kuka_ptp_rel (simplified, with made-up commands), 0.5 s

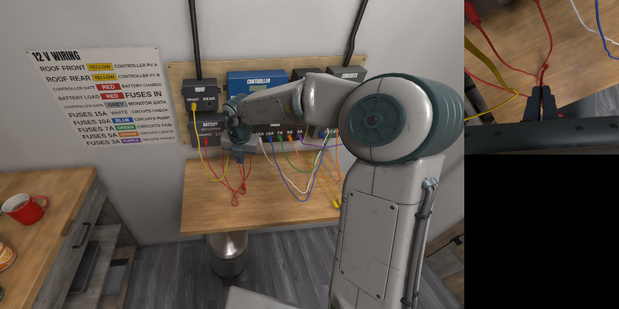R joints -4 26 39 101 150 -52 -125, 511 274 1070, 19 0 -98, 1 -100 0, 3. Torso joints 560. Base. Head 15 43. Camera 4 171 1577, 71 18 -68, 25 -97 0

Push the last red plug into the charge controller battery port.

PTP_REL {A1 -0.10, A2 0.61, A3 0.13, A4 -1.57, A5 -0.09, A6 -1.06, A7 -0.36}
GRIP(0.0)
